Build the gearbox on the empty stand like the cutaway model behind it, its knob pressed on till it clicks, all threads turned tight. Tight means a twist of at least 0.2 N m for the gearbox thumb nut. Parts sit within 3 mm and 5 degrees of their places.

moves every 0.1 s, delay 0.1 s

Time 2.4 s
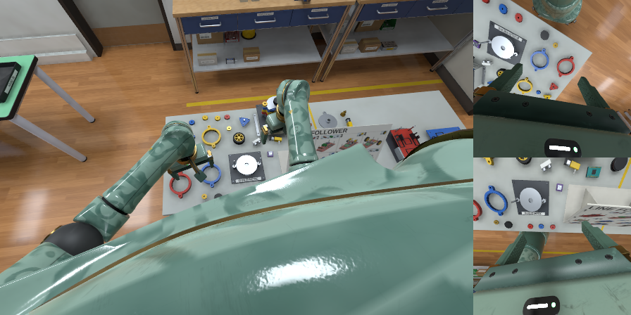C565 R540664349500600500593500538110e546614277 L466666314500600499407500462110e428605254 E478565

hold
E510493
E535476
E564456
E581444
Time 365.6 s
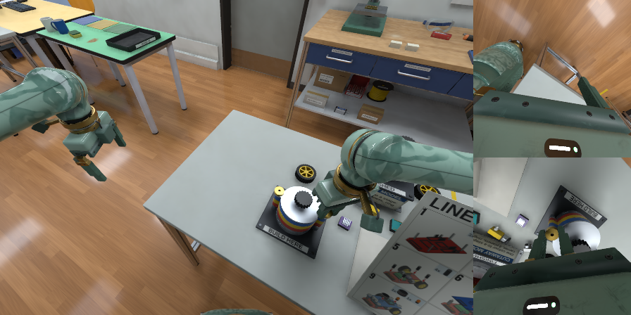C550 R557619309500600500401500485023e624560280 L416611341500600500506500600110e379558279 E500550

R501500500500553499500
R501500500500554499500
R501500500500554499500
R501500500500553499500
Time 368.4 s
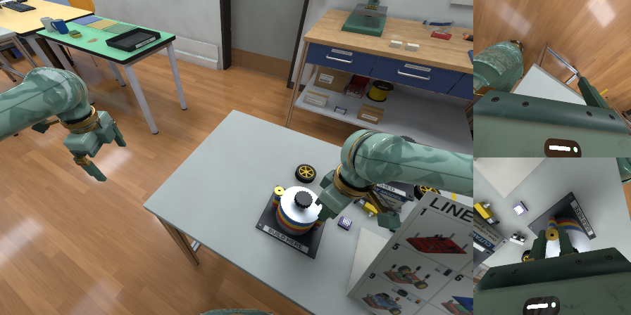C550 R558619309500600500414500449024e624561279 L416611341500600500506500600110e379558279 E500550

R501500500500554499500
R501500500500554500500
R501500500500554500500
R501500500500553499500
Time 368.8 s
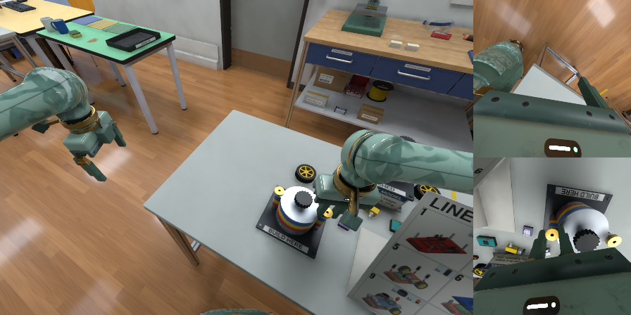C550 R558619309500600500403500525023e624559280 L416611341500600500506500600110e380558279 E500550

R501499500500553499500
R501499500499553499500
R501499500499554499500
R501499500500550499500
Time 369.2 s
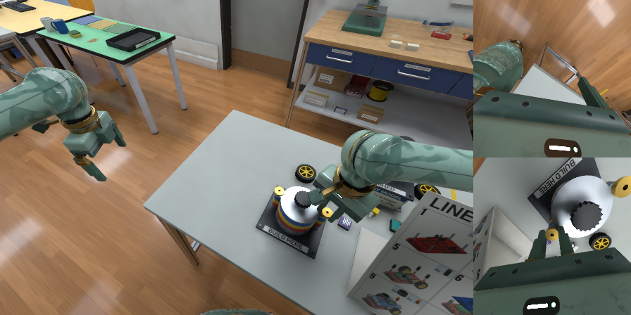C550 R557619309500600500449500586023e624557281 L416611341500600500506500600110e379558279 E500550

R501500500500531499500
R501500500500508500510
R501500500500480500509
R501500500500458500500
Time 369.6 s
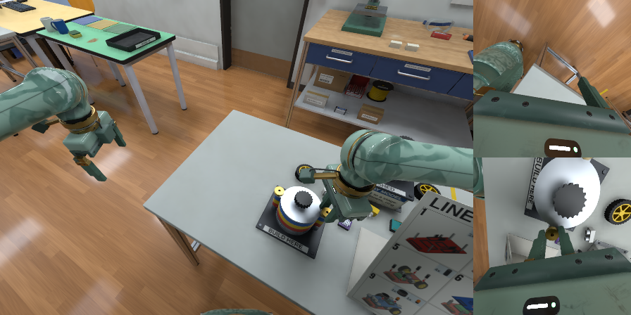C550 R558619309500600500492500600034e624556281 L416611341500600500506500600110e380558279 E500550

R500499499500449500500
R499499499500447500500
R500499500500446500500
R500500500500447501500
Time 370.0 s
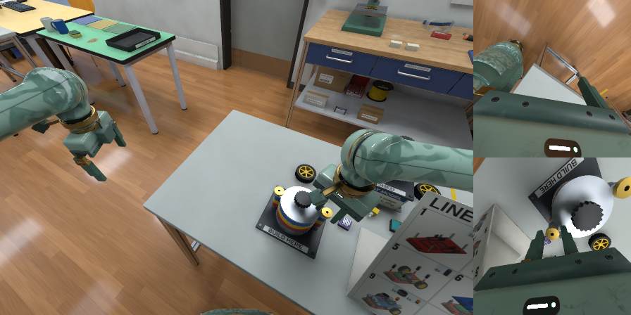C550 R558619309500600500438500579032e624558281 L416611341500600500506500600110e379558279 E500550

R500500499500447501500
R500500499501447501500
R500500499501447501500
R500499500500446500500
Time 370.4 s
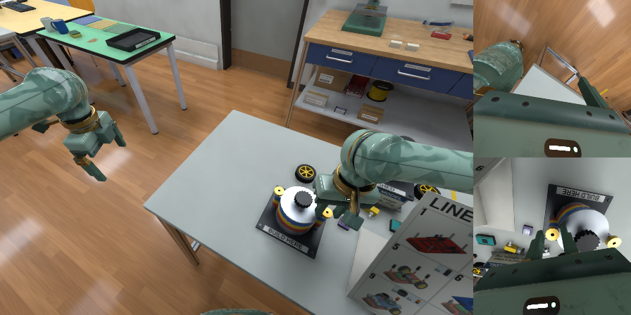C550 R557619309500600500400500503032e624560280 L416611341500600500506500600110e379558279 E500550

R500499500500447500500
R500500500500450500500
R500500499500468500500
R500500499500492500487
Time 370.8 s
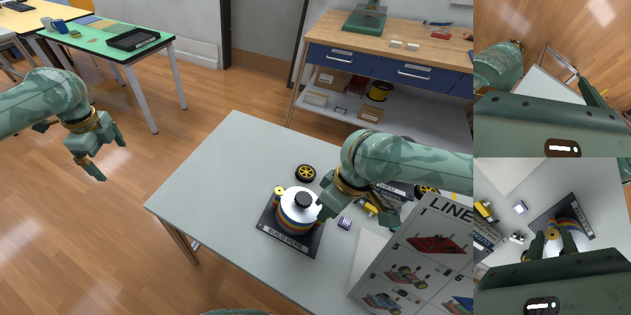C550 R558619309500600500426500433032e624562279 L416611341500600500506500600110e379558279 E500550

R500500500500520500500
R500500500500542500500
R500499500500552500500
R501499500500554500500
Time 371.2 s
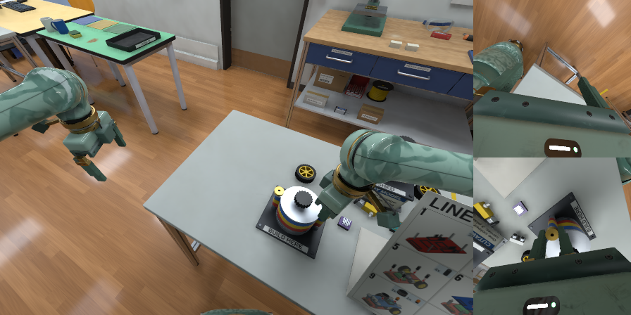C550 R557619309500600500414500448023e624561280 L416611341500600500506500600110e379558279 E500550

R501499500500553499500
R501499500500554499500
R501499500500554499500
R501499500500554499500
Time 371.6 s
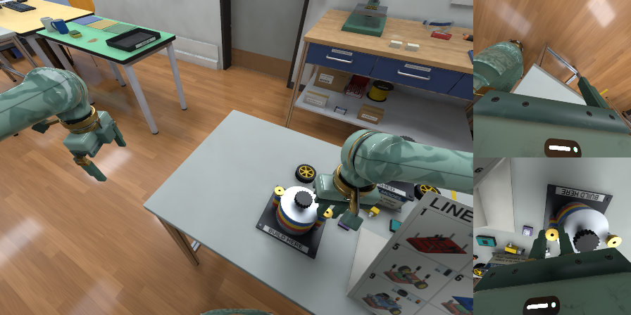C550 R557619309500600500403500524023e624559280 L416611341500600500506500600110e379558279 E500550

R501499500500554499500
R501499500500553499500
R501499500500554499500
R501499500499549499500
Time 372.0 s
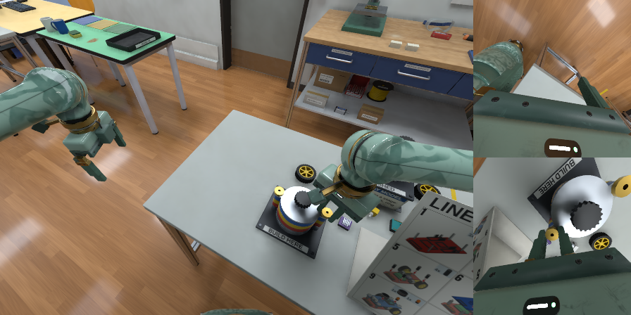C550 R557619309500600500449500586023e624557281 L416611341500600500506500600110e379558279 E500550

R501499500499531499500
R501500500500508500510
R501500500500480500509
R500500499500458500500
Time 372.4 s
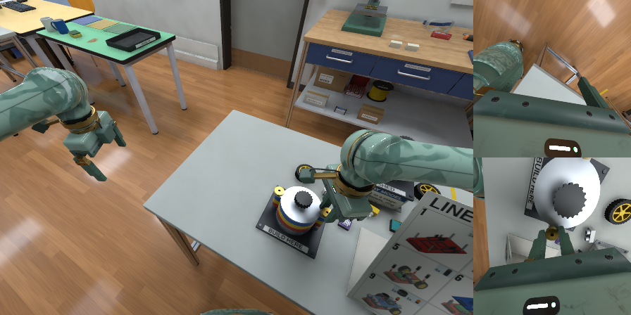C550 R558619309500600500492500600034e624556281 L416611341500600500506500600110e380558279 E500550

R500499499500449500500
R500499499500447500500
R500499500500447500500
R500500500500446501500
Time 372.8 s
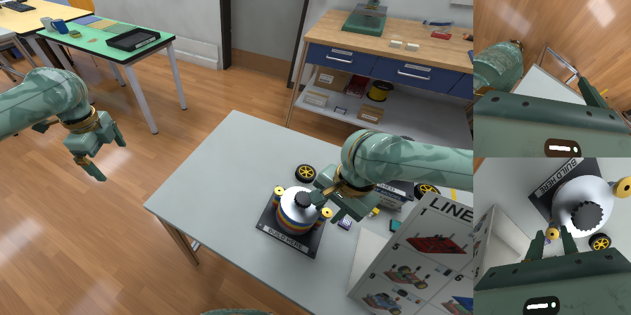C550 R558619309500600500439500579032e624558280 L416611341500600500506500600110e379558279 E500550

R500500500500446501500
R500500499501447500500
R500500499501446500500
R500499500500447501500
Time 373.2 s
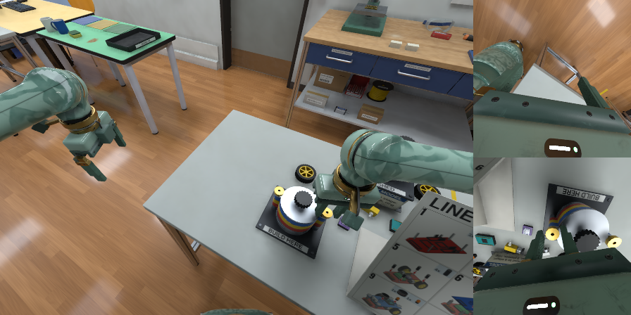C550 R558619309500600500400500502032e624560280 L416611341500600500506500600110e379558279 E500550

R500500500500447501500
R500500500500450500500
R500500499500469500500
R500499499500492500487
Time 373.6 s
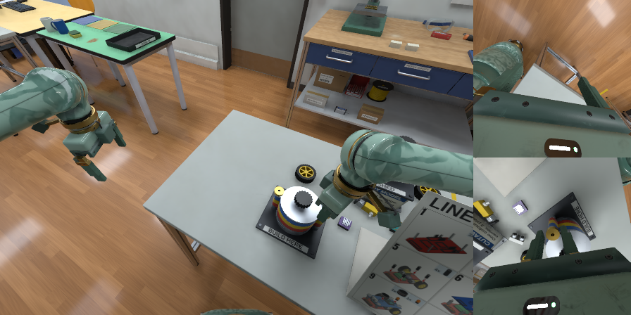C550 R558620309500600500421500439032e624562279 L416611341500600500506500600110e379558279 E500550

R500499499500520500500
R500499500500541500500
R500500500500551500500
R501500500500553499500
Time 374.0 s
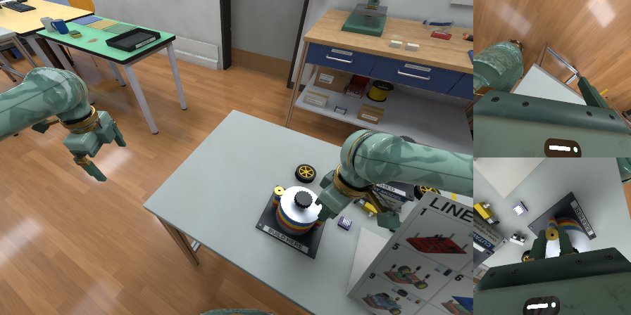C550 R557619309500600500414500449023e624561279 L416611341500600500506500600110e379558279 E500550

R501500500500554499500
R501500500500554499500
R501500500500553499500
R501500500500553499500
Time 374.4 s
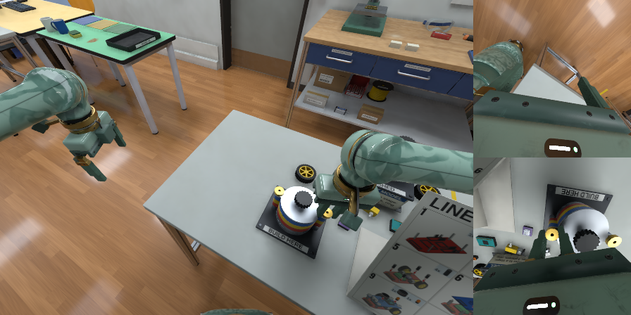C550 R557619309500600500403500524023e624559280 L416611341500600500506500600110e380558279 E500550

R501500500500554499500
R501499500500554499500
R501499500499553499500
R501499500499550499500
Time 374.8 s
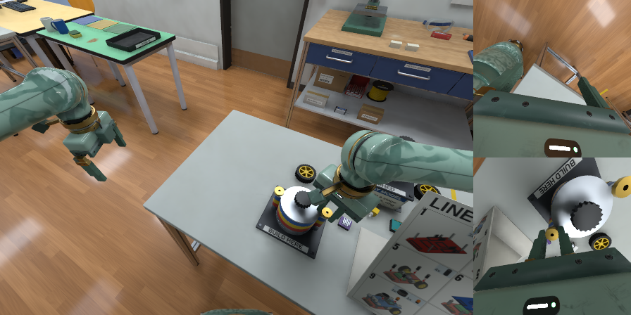C550 R557619309500600500448500586023e624557281 L416611341500600500506500600110e380558279 E500550

R501499500500532500500
R501499500500512500500
hold
hold
